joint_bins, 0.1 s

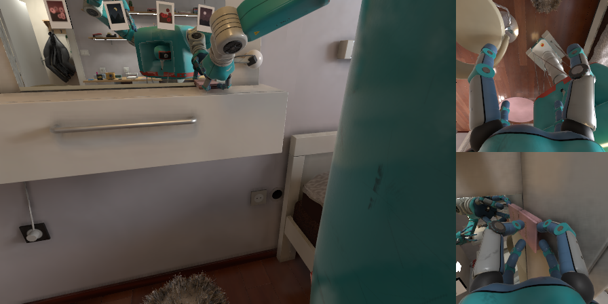R joints 64 97 -83 101 -147 56 142, 510 -655 197, 59 -61 -53, 24 76 -60, 38, tips 0 -25 123, 20 0 123, 0 26 123, -25 0 123. L joints 117 25 -63 82 -64 104 -2, 352 -30 395, 0 0 -100, 0 -100 0, 126, tips 0 73 123, 73 0 123, 0 -73 123, -73 0 123. Torso joints 469. Camera 122 -79 265, 46 -79 -40, -86 -51 0

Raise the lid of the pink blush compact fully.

128 127 128 126 128 127 127 89 128 128 128 128 128 128 128 128 128 128 128 128 128 128 128 128 128 128 128 255 128 128 128 128 128 128 128 128 128 128 128 128 128
